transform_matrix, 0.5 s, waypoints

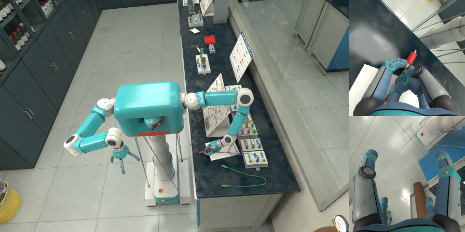R 401 -120 1176, 0 0 -100, 0 100 0, 126, tips 0 -73 123, 72 0 123, 0 72 123, -72 0 123. L 190 351 872, -3 -71 -71, -3 -70 71, 0, tips 0 -17 96, 7 0 123, 0 17 68, -8 0 123. Base. Camera 1050 222 2226, -67 -5 -74, 3 100 -8
right matrix: -1.000 0.000 -0.002 0.401 0.000 1.000 0.000 -0.120 0.002 0.000 -1.000 1.176; gripper: 0.126; thumb: 0.000 -0.073 0.123; index: 0.072 0.000 0.123; middle: 0.000 0.072 0.123; ring: -0.072 0.000 0.123
left matrix: 0.999 -0.030 -0.035 0.190 -0.046 -0.704 -0.708 0.351 -0.003 0.709 -0.705 0.872; gripper: 0.000; thumb: 0.000 -0.017 0.096; index: 0.007 0.000 0.123; middle: 0.000 0.017 0.068; ring: -0.008 0.000 0.123
base: 0.000 0.000 0.000

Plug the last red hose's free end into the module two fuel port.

right matrix: -1.000 0.000 -0.002 0.401 0.000 1.000 0.000 -0.120 0.002 0.000 -1.000 1.177
left matrix: 0.999 -0.019 -0.033 0.190 -0.037 -0.703 -0.711 0.351 -0.010 0.711 -0.703 0.888; thumb: 0.000 -0.023 0.085; index: -0.003 0.000 0.118; middle: 0.000 0.018 0.079; ring: 0.002 0.000 0.118
